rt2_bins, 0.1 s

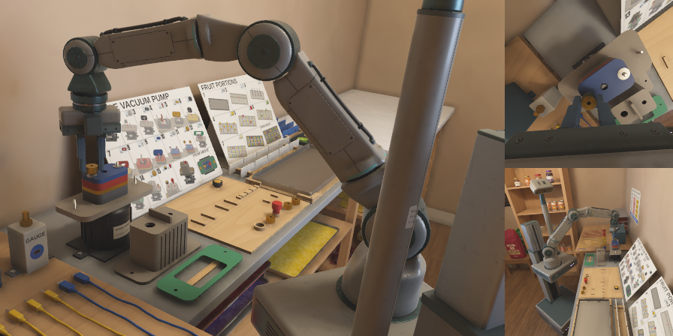R 456 470 201, 0 0 -100, 3 -100 0, 25. Base. Camera -482 594 563, 82 -44 -35, -44 -89 9

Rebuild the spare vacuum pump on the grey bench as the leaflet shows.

0 128 128 128 128 128 88 254 128 128 128
